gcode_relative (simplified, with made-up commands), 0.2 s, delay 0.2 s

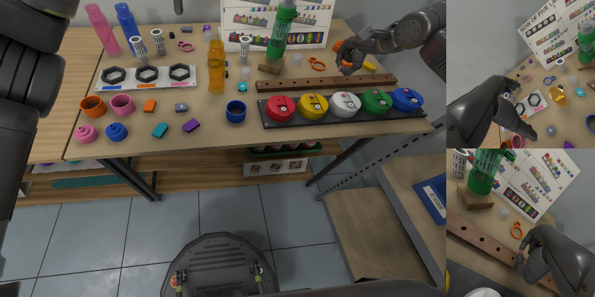R 628 -441 861, 7 0 -100, 100 0 7, 1, tips 18 34 106, 18 57 108, 6 45 65, -10 41 58, -22 41 52. L 604 26 1078, 0 0 -100, -100 0 0, 96, tips 15 12 123, 21 -106 124, 4 -106 125, -13 -107 122, -28 -104 102. Base. Camera 160 -11 1232, 50 -7 -86, -10 -99 2

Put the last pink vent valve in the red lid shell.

T1 G91 G1 X-18.6 Y44.7 Z0.2 A0.0 B0.0 C0.0 S0.5
